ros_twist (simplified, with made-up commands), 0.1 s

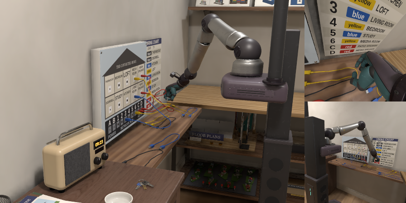R 548 -425 118, 24 19 -95, 76 -65 6, 6, tips 17 32 106, 18 62 108, 6 43 75, -10 40 66, -22 39 60. Base. Camera -43 1598 624, 31 -92 -24, -95 -33 1

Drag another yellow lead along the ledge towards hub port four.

twist: {linear: {x: 0.060, y: -0.146, z: -0.089}, angular: {x: -0.23, y: 0.40, z: -0.17}}
gripper: {position: 0.007}
thumb: {thumb_x: 0.000, thumb_y: 0.000, thumb_z: 0.000}
index: {index_x: 0.000, index_y: 0.000, index_z: 0.000}
middle: {middle_x: 0.000, middle_y: 0.000, middle_z: 0.000}
ring: {ring_x: 0.000, ring_y: 0.000, ring_z: 0.000}
little: {little_x: 0.000, little_y: 0.000, little_z: 0.000}
cmd_vel: {linear: {x: 0.000, y: 0.000}, angular: {z: 0.00}}
